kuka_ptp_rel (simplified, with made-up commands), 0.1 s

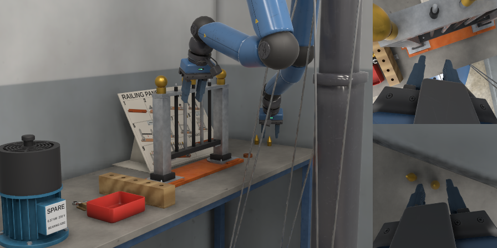R joints 43 3 64 -13 -39 25, 377 -540 52, 25 -43 -87, -87 -50 0, 44. L joints -21 -31 137 3 -84 -8, 305 118 279, 33 -18 -93, -48 -88 0, 38. Torso joints 822. Base. Camera -681 1491 483, 58 -79 -17, -81 -59 -1

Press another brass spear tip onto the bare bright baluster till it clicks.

R: PTP_REL {A1 0.12, A2 1.61, A3 -3.85, A4 -0.76, A5 2.23, A6 0.88}
R: GRIP(4.1)
L: PTP_REL {A1 0.07, A2 -0.12, A3 0.07, A4 0.04, A5 0.09, A6 -0.07}
